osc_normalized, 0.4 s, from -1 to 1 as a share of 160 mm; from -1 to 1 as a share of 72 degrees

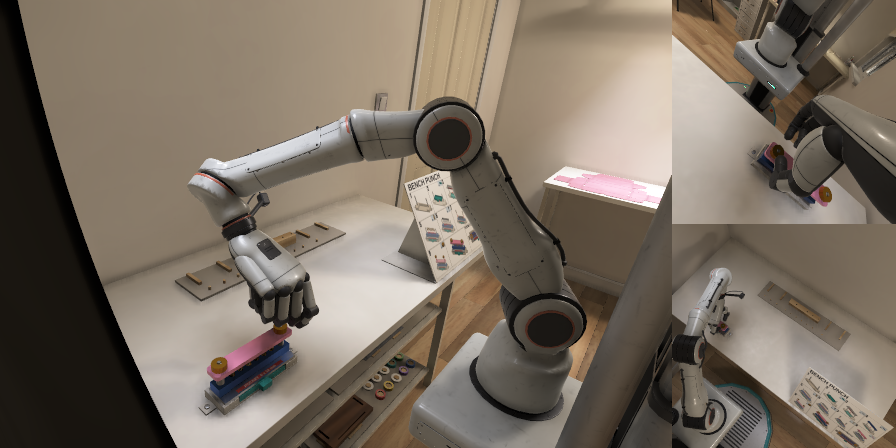R 457 253 900, 1 0 -100, -98 -17 -1, 20, tips 24 37 155, 24 96 157, 9 62 105, -14 57 93, -30 56 84. Base. Camera -19 693 1406, 57 -71 -41, -76 -65 7

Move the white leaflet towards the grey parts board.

[-0.004, -0.002, 0.052, 0.000, 0.000, 0.000, 0.70, 0.000, 0.000, 0.000, 0.000, 0.000, 0.000, 0.000, 0.000, 0.000, 0.000, 0.000, 0.000, 0.000, 0.000, 0.000, 0.000, 0.000, 0.000]
